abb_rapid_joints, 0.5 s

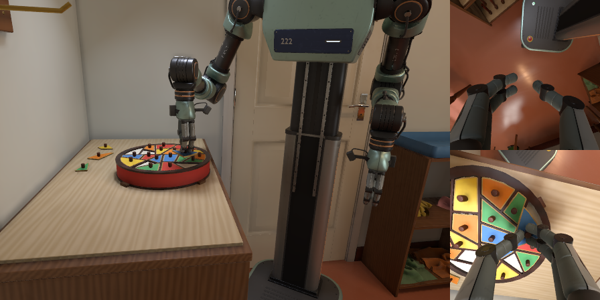R joints -13 28 126 29 -109 -34, 332 -311 119, 0 0 -100, 62 78 0, 1, tips 0 -9 145, 12 9 147, -12 8 146. L joints -45 -2 130 -1 -85 1, 178 231 18, 0 0 -100, -100 -4 0, 25, tips 0 21 145, 12 -20 147, -12 -20 147. Torso joints 849. Base. Camera 1073 197 382, -86 -43 -29, -45 89 3
T_ROB_R: MoveAbsJ [-13.4,28.0,126.5,28.9,-108.9,-34.3], vmax, fine, tool0;
T_ROB_R: g_MoveTo 1.1;
T_ROB_R: Set_thumb [0.0,-9.3,145.4];
T_ROB_R: Set_index [11.5,9.3,147.1];
T_ROB_R: Set_middle [-11.5,8.4,146.2];
T_ROB_L: MoveAbsJ [-44.8,-2.2,129.8,-1.4,-84.9,0.6], vmax, fine, tool0;
T_ROB_L: g_MoveTo 24.6;
T_ROB_L: Set_thumb [0.0,21.4,145.2];
T_ROB_L: Set_index [11.5,-20.2,146.6];
T_ROB_L: Set_middle [-11.5,-20.2,146.7];
Set_torso [849.1];
Set_base [0.0,0.0,0.0];

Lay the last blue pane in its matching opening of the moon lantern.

T_ROB_R: MoveAbsJ [-13.5,28.1,126.5,29.0,-108.8,-34.2], vmax, fine, tool0;
T_ROB_R: g_MoveTo 0.0;
T_ROB_R: Set_thumb [0.0,-8.2,144.9];
T_ROB_R: Set_index [11.5,8.0,146.7];
T_ROB_R: Set_middle [-11.5,7.8,146.1];
T_ROB_L: MoveAbsJ [-44.7,-2.3,129.7,-1.5,-84.9,0.5], vmax, fine, tool0;
T_ROB_L: g_MoveTo 24.5;
T_ROB_L: Set_thumb [0.0,21.2,145.2];
T_ROB_L: Set_index [11.5,-19.8,146.6];
T_ROB_L: Set_middle [-11.5,-20.6,146.8];
Set_base [0.0,-1.8,2.4];
